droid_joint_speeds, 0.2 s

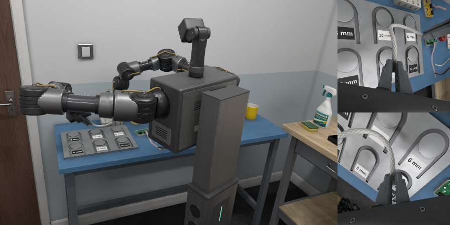R joints 99 -6 -111 70 -58 23 -35, 546 82 114, -8 25 -96, 44 -86 -26, 8. L joints 97 59 -107 110 -42 14 -66, 526 249 149, 17 -60 -78, -56 -71 43, 8. Torso joints 762. Base. Camera -722 876 810, 67 -63 -39, -67 -74 6

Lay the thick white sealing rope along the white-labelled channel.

[-0.09, -0.01, 0.14, -0.24, -0.08, -0.03, 0.48, 1.00, 0.05, -0.39, 0.01, -0.38, -0.27, 0.05, 0.34, 1.00, 0.000, 0.000, 0.000, 0.00]
